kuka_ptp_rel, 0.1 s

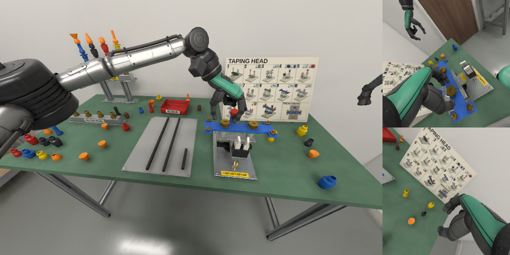R joints 145 81 -117 90 97 -72 -1, 527 -457 216, -1 0 -100, 99 17 -2, 40, tips 15 19 124, 23 74 126, 7 75 125, -10 41 66, -21 39 60. L joints 109 24 -87 82 118 -68 -35, 508 -52 165, -1 2 -100, 2 100 2, 45, tips 15 -17 124, 24 -77 125, 6 -77 125, -10 -41 64, -22 -39 58. Torso joints 206. Base. Head 7 31. Camera 164 11 409, 75 10 -65, 12 -99 -2

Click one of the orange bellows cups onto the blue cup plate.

R: PTP_REL {A1 -0.21, A2 0.02, A3 -0.15, A4 0.09, A5 -0.06, A6 0.24, A7 0.05}
R: GRIP(40.2)
L: PTP_REL {A1 0.51, A2 3.68, A3 0.23, A4 2.97, A5 -0.59, A6 0.06, A7 2.11}
L: GRIP(45.5)
SET_torso({t1 1.6})
